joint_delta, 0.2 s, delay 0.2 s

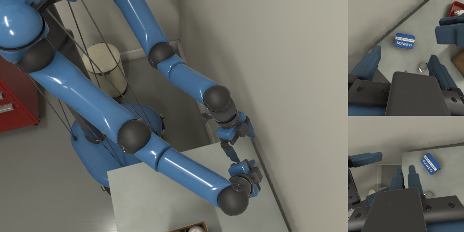R joints 12 64 39 48 -101 -44, 752 -193 1109, 12 72 -69, 70 -55 -46, 13. L joints -32 51 67 -11 -89 18, 706 -128 1087, 52 -10 -85, -19 -98 0, 94. Torso joints 691. Base. Camera 686 -577 2062, -21 42 -88, 91 40 -2

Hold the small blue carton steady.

R500503504501495505500 L500505499500496499500 T453 B500500500
